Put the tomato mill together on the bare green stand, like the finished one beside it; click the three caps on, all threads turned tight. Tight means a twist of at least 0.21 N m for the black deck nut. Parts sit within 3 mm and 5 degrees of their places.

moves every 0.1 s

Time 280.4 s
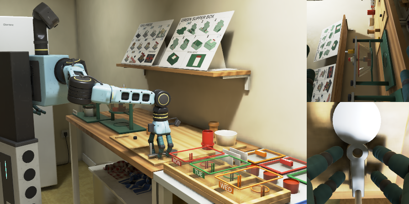C509 R504606573500600500547500412034t518475631i519525631m481525631r481475631e431539552 L339574712588497452504600501112t519566631i519434631m481434631r481566631e256519702

R500499501t500512500i500488500m500488500r500511500
Rt500507500i500494500m500494500r500506500
Rt500508497i500487495m500487495r500513496
Rt500518491i500469484m500472485r500527486
Rt500529482i500456469m500460471r500539472
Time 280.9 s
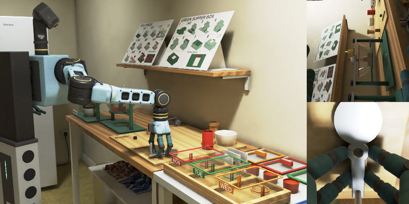C509 R504606573500600500547500412019t518483630i519518631m481514629r481486629e431539552 L339574712588497452504600501112t519566631i519434631m481434631r481566631e256519702

Rt500530482i500456468m500461472r500538472
hold
Rt501527484
Rt501523489i500461475m500467479r500531481
Rt501518492i500466481m500472484r500526486
hold
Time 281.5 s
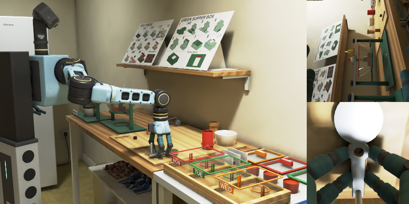C509 R504606573500600500547500412018t518484629i519518631m481514629r481486629e431539552 L339574712588497452504600501112t519566631i519434631m481434631r481566631e256519702

R500498501t500519491
R499490503
R497481508500501500500
R492473522500507500500e496500499
R487470537500513500500
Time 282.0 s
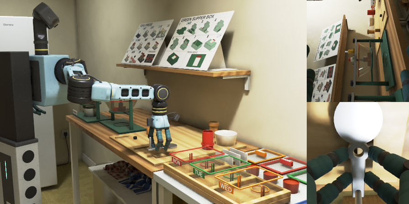C509 R502599577500600500544500410018t518484629i519518631m481514629r481486629e431538552 L339574712588497452504600501112t519566631i519434631m481434631r481566631e256519702

R483469549500517500500t501522489i500463476m500468480r500530481
R480469555500519500500t501525486i500459471m500465476r500534477e505500501
R480469558500520500500t501528484i500456467m500462472r500537473e511501503
R480470558501520500500i500457468e516502505
R480470558501520500500e523499508
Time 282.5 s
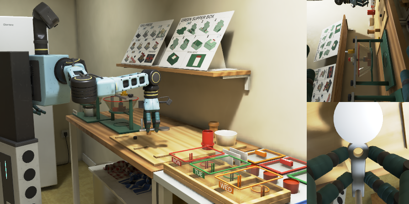C509 R494586601501600500516500401017t518484629i519518630m481514629r481487629e434538553 L339575712588497452504600500112t519566631i519434631m481434631r481566631e256519703

R479470558501520501500e528497510
R479469559500520501500e534492512
R479470559500520501500e539490517
R479470559500520500500e542488521
R480470559501520500500e544485527
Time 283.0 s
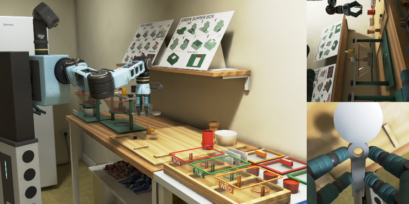C509 R485573626501600499487499401017t518484629i519518630m481514629r481487629e448535559 L339574712588497452504600500112t519566631i519434631m481434631r481566631e256519702

R479470558501520500500e545482532
R479469558501520500500
R479469558501520501500
R479469559501520501500
R479469559501520501500
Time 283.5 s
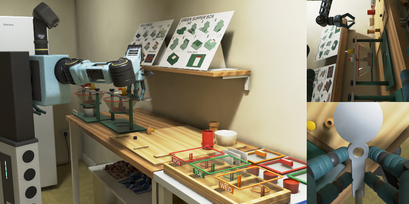C509 R476560650501600500458500409017t518484629i519518630m481514629r481487629e467526575 L339575712588497452504600500112t519566631i519434631m481434631r481566631e256519703

R479470559501520500500
R479470559501520500500
R478471559501520500500
R478473560501520500500e513468562
R478477561501520500500
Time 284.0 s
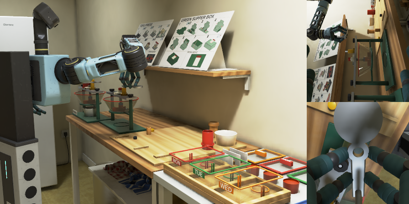C509 R467548676501600499433500425017t518484629i519518630m481514629r481487629e478513600 L339575712588497452504600500112t519566631i519434631m481434631r481566631e256519703

R477483563501521500500i500457467
R477488563501520500500
R477492562501520500500
R479496557501518500500
R484503543501514500500
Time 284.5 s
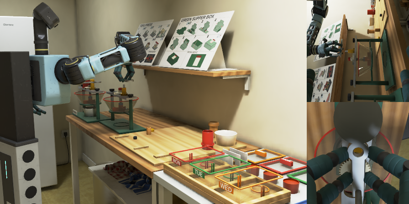C509 R457544702500600499415500448017t518484629i519517630m481514629r481487629e476504628 L339575712588496452504600500112t519566631i519434631m481434631r481566631e256519702

R489509526502508500500
R495509512502504500500
hold
hold
R500500499
